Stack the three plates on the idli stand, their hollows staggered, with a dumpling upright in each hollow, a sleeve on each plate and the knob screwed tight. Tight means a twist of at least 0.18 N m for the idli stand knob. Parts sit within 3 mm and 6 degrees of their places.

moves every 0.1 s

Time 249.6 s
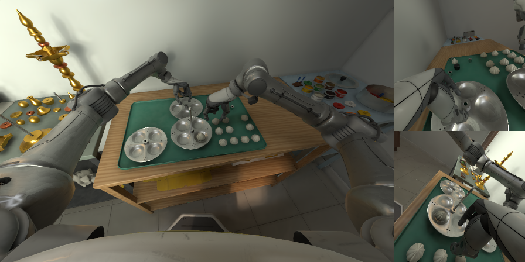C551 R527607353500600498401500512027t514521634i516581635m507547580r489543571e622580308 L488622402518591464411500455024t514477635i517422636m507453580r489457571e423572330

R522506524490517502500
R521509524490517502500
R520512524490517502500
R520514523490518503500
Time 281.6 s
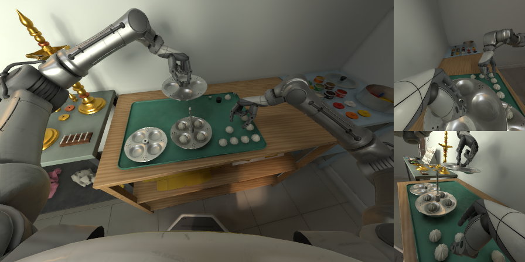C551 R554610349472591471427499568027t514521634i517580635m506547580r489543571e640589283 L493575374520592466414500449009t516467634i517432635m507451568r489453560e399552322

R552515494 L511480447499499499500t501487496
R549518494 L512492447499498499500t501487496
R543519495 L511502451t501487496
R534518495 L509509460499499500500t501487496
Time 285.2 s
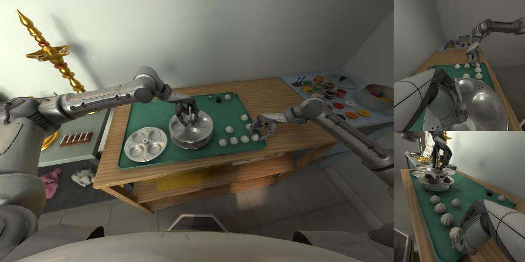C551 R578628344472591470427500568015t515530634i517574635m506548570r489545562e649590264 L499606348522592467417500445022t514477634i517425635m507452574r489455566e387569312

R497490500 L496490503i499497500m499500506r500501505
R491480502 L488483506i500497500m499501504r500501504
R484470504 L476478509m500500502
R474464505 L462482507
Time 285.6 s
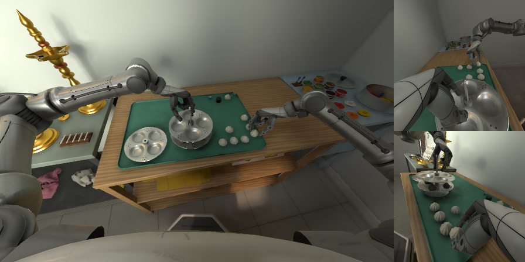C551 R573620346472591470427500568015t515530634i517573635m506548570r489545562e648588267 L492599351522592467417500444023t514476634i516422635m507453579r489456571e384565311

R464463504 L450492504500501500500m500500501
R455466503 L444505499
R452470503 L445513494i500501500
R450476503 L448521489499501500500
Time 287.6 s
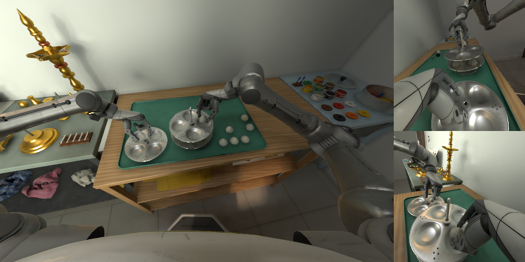C551 R513603350472591470427500568015t515530634i517573635m506548570r489545562e617591307 L444622339522591466415500447023t514476634i516422635m507453580r489456571e359561276

R502499499 L502499499
hold
hold
hold
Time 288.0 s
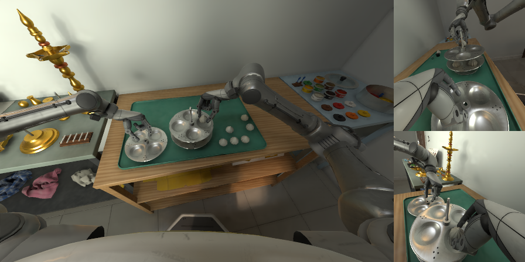C551 R514603350472591470427500568015t515530634i517573635m506548570r489545562e617591307 L445622339522591466415500447023t514476634i516422635m507453580r489456571e359561276

R501503499
R502506499
R502507498
R502506498t500504499i500496500
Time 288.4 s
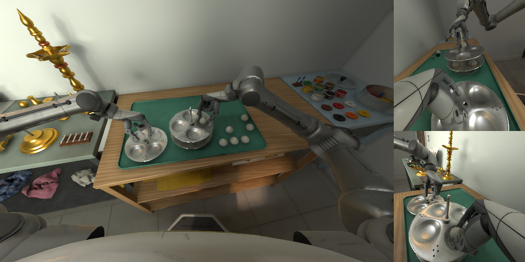C551 R514605350472591470427500568015t515530634i517573635m506548570r489545562e618592306 L445622339522591466415500447023t514476634i516422635m507453580r489456571e359561276

R501504498t500501500i500499500
R501502499t500499500i500501500
hold
R501500499t500499500i500501500
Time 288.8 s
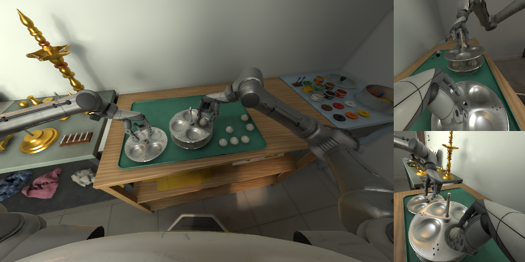C551 R514606350472591470427500568017t515529634i517575635m506548570r489545562e618593305 L445622339522591466415500447023t514476634i516422635m507453580r489456571e359561276

Rt500499500i500501500
Rt500498500m500500501
R501498500
R503493502
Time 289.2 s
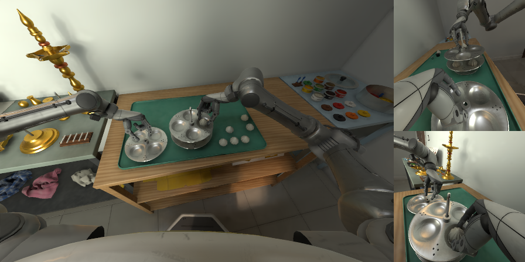C551 R514606350472591470427500568019t515527634i517576635m506548571r489545562e618593305 L445622339522591466415500447023t514476634i516422635m507453580r489456571e359561276

R506487506500501500500t500498500i500501500m500500501r500499502
R514482516500502500500t499495500i500505500m500499505r500499505
R522479527500504500500t499495500m500500506r500499506
R528485538500506500500m500500506r500499506
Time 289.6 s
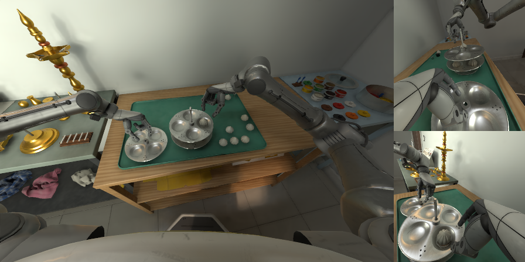C551 R521599359471591471430500571026t514522634i517580635m506548576r489544567e619587307 L445622339522591466415501447023t514476634i516422635m507453580r489456571e359561276

R530494545500507500500m500500504r500499504
R531503548500508500500t500499500m500499503
R531508549501508500500m500500502r500500501
R530512548501508500500m500500501r500500501
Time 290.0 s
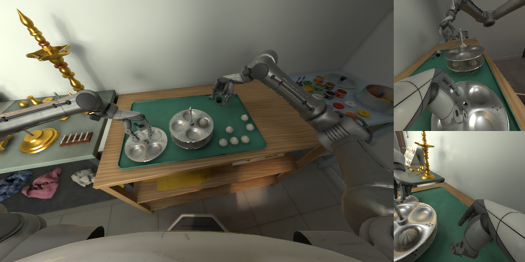C551 R533601379468591474438501578027t514521634i517581635m506547580r489543571e620584309 L445622339522591466415500447023t514476634i516422635m507453580r489456571e359561276

R529514548501509500500
R528515548501509500500
R529517548501508500500
R529518547501508499500
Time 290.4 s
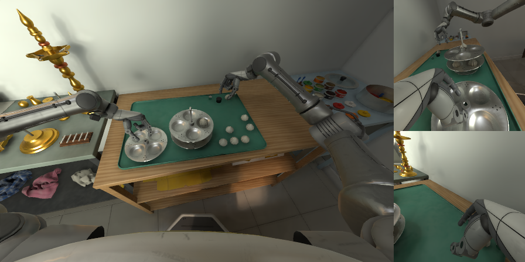C551 R544607399465591477447501585027t514521634i517581635m506547580r490543571e615583312 L445622339522591466415500447023t514476634i516422635m507453580r489456571e359561276

R528520546501509499500
R527521545501509499500
R525523543502508499500
R521522536502507499500
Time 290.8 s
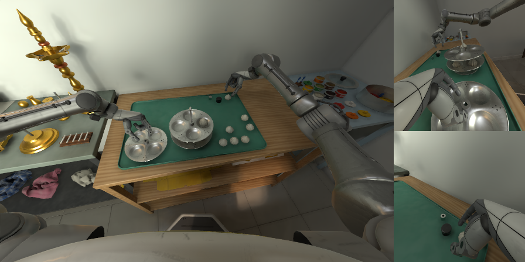C551 R555616418463591482457501590027t514521634i517581635m506547580r490543571e606580318 L445622339522591466415500447023t514476634i516422635m507453580r489456571e359561276

R517519529501506499500
R512513519501504499500
R507508511501503499500
R503504504
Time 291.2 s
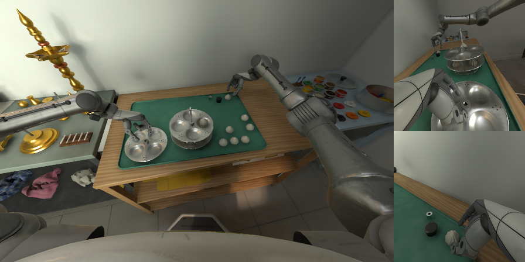C551 R559621425462591483461501592027t514521634i517581635m506547580r490543571e598577323 L445622338522591466415500447023t514476634i516422635m507453580r489456571e359561275

hold
R500499498501500500500
hold
hold
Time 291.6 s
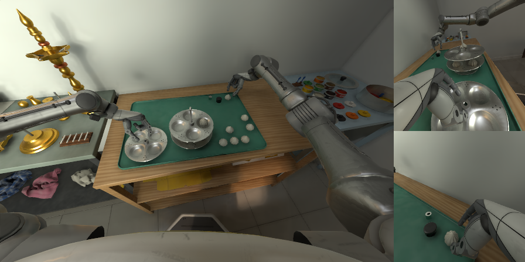C551 R559622426462591484461500592027t514521634i517581635m506547580r489543571e597577323 L445622338522591466415500447023t514476634i516422635m507453580r489456571e359561275

hold
hold
hold
R500499497
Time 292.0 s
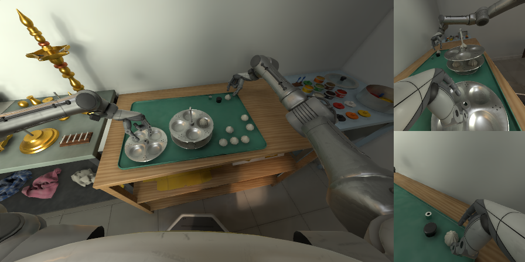C551 R559622426462591484461500592027t514521634i517581635m506547580r490543571e597577323 L445622339522591466415500447023t514476634i516422635m507453580r489456571e359561275

hold
hold
hold
R498502498
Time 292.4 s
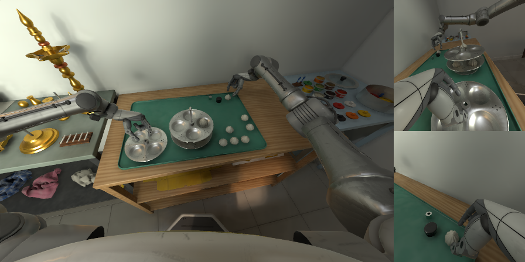C551 R559622425462591484461500592027t514521634i517581635m506547580r490543571e598578323 L445622339522591466415500447023t514476634i516422635m507453580r489456571e359561275

R496506498
R495511497
R495513496
R496512496
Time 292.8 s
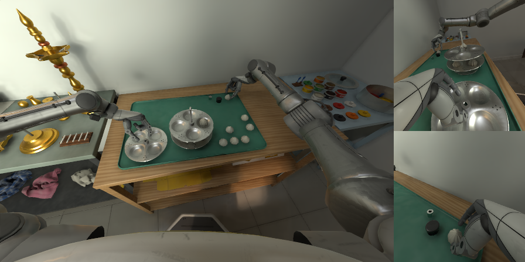C551 R557626425462591484461500592027t514521634i517581635m506547580r490543571e597580323 L445622339522591466415500447023t514476634i516422635m507453580r489456571e359561275

R497507496t500501500
R499503497t501505500i500496500
R500501498t501508500i499493500
Rt501504500i500490500
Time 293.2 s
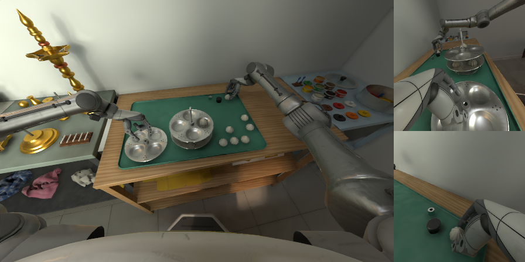C551 R556628424462591484461500592019t515526634i516577635m507547580r490543571e596581322 L445622339522591466415500447023t514476634i516422635m507453580r489456571e359561276

Rt501503500i500496500
Ri500499500
Rt501507499i501496499m500500497r500500497
hold
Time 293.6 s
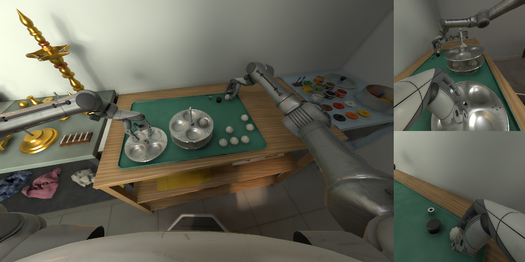C551 R556628424462591484461500592018t515527634i517575635m507547578r490543570e596581322 L445622339522591466415500447023t514476634i516422635m507453580r489456571e359561275

Rt501508499i501493499m500500496r500500497
R500498497t500507499m500500497r500500497
R498493495t500507499i500493499m500500497r500500497
R496487491500499500500t500507498i500493498m500500497r500500497
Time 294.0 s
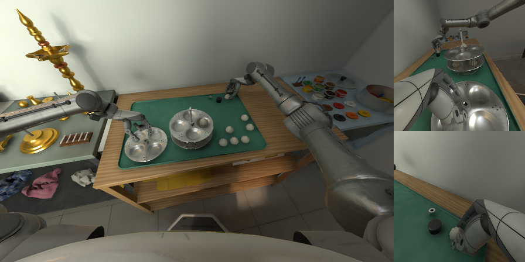C551 R556627424463591484461500592016t515528634i517574636m507547574r490543566e597582322 L445622338522591466415500447023t514476634i516422635m507453580r489456571e359561275

R490478483500497500500t500507498m500500497r500501497
R483470474500495500500
R475467467500494500500t500506499m500501497r500501498
R469470463500493501500e516500493
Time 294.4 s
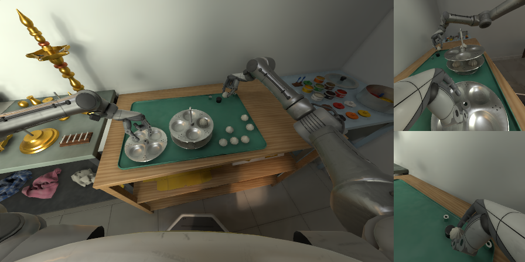C551 R547616413464592482455500590016t515529634i516574635m507548571r489545563e605583318 L445622339522591466415500447023t514476634i516422635m507453580r489456571e359561276

R464475461499492501500t500506499i501494499r499501499
R463478460499492501500
R461481459499491501500
R461482459500491501500
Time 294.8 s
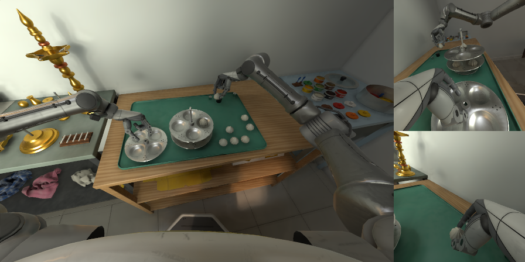C551 R532607397466592478446500584016t515529634i517573635m507548570r489545562e610584315 L445622339522591466415500447023t514476634i516422635m507453580r489456571e359561276

R460483459499492500500
R460484458499492500500t500506499
R460486458499492501500t500506499
R460488458500491501500t500506499
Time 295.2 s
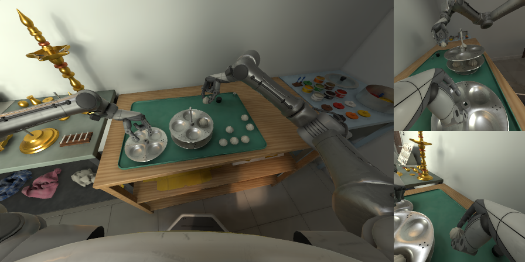C551 R516602380469592475437500578015t515529634i517573635m507548570r489545562e608585315 L445622339522591466415500447023t514476634i516422635m507453580r489456571e359561276

R460491458500492501500t500506498i501494499
R462495460499492500500t500506498
R467500465499493500500t500506499
R474503472499494501500t500506499
